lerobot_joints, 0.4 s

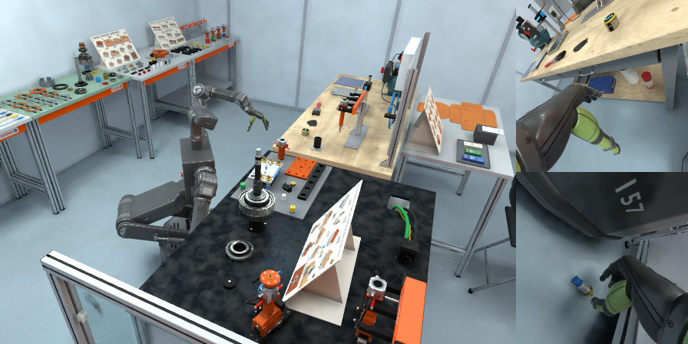R joints -24 44 -57 59 53 33 -58, 76 -363 72, 35 -31 -88, 51 85 -10, 23, tips 15 20 124, 15 73 125, 6 44 74, -10 41 65, -22 39 60. L joints -9 136 41 114 114 -66 52, 407 215 836, 0 0 -100, -100 0 0, 96, tips 15 12 123, 21 -106 124, 4 -106 125, -13 -107 122, -28 -104 102. Torso joints 20. Base. Camera -87 -1783 1834, 21 82 -54, 97 -23 3
{"right_j1.pos": -23.8, "right_j2.pos": 44.0, "right_j3.pos": -57.2, "right_j4.pos": 59.3, "right_j5.pos": 53.3, "right_j6.pos": 32.5, "right_j7.pos": -58.3, "right_grip.pos": 24, "right_thumb_x.pos": 14.6, "right_thumb_y.pos": 20.4, "right_thumb_z.pos": 124.2, "right_index_x.pos": 15.3, "right_index_y.pos": 72.7, "right_index_z.pos": 125.4, "right_middle_x.pos": 6.3, "right_middle_y.pos": 43.8, "right_middle_z.pos": 73.9, "right_ring_x.pos": -9.7, "right_ring_y.pos": 40.8, "right_ring_z.pos": 64.5, "right_little_x.pos": -21.6, "right_little_y.pos": 38.9, "right_little_z.pos": 59.8, "left_j1.pos": -8.7, "left_j2.pos": 135.9, "left_j3.pos": 41.0, "left_j4.pos": 114.1, "left_j5.pos": 113.8, "left_j6.pos": -66.0, "left_j7.pos": 51.5, "left_grip.pos": 100, "left_thumb_x.pos": 15.0, "left_thumb_y.pos": 12.0, "left_thumb_z.pos": 123.1, "left_index_x.pos": 21.1, "left_index_y.pos": -105.7, "left_index_z.pos": 124.2, "left_middle_x.pos": 4.0, "left_middle_y.pos": -106.2, "left_middle_z.pos": 125.3, "left_ring_x.pos": -12.5, "left_ring_y.pos": -106.9, "left_ring_z.pos": 121.5, "left_little_x.pos": -28.2, "left_little_y.pos": -104.4, "left_little_z.pos": 102.2, "t1.pos": 20.0, "forward.pos": 0.0, "left.pos": 0.0, "turn_left.pos": 0.0}

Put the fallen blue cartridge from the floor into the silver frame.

{"right_j1.pos": -16.6, "right_j2.pos": 39.3, "right_j3.pos": -64.3, "right_j4.pos": 46.4, "right_j5.pos": 47.4, "right_j6.pos": 35.2, "right_j7.pos": -48.1, "right_grip.pos": 23, "right_thumb_x.pos": 15.6, "right_thumb_y.pos": 21.4, "right_thumb_z.pos": 124.2, "right_index_x.pos": 15.3, "right_index_y.pos": 72.8, "right_index_z.pos": 125.4, "right_middle_x.pos": 6.2, "right_middle_y.pos": 43.9, "right_middle_z.pos": 74.3, "right_ring_x.pos": -9.7, "right_ring_y.pos": 39.9, "right_ring_z.pos": 65.5, "right_little_x.pos": -21.5, "right_little_y.pos": 38.9, "right_little_z.pos": 60.0, "left_j1.pos": -8.7, "left_j2.pos": 135.9, "left_j3.pos": 41.0, "left_j4.pos": 114.2, "left_j5.pos": 113.8, "left_j6.pos": -66.0, "left_j7.pos": 51.5, "left_grip.pos": 100, "left_thumb_x.pos": 15.0, "left_thumb_y.pos": 12.0, "left_thumb_z.pos": 123.1, "left_index_x.pos": 21.1, "left_index_y.pos": -105.7, "left_index_z.pos": 124.2, "left_middle_x.pos": 4.0, "left_middle_y.pos": -106.2, "left_middle_z.pos": 125.3, "left_ring_x.pos": -12.6, "left_ring_y.pos": -106.9, "left_ring_z.pos": 121.5, "left_little_x.pos": -28.2, "left_little_y.pos": -104.4, "left_little_z.pos": 102.2, "t1.pos": 20.0, "forward.pos": 0.0, "left.pos": 0.0, "turn_left.pos": 0.0}
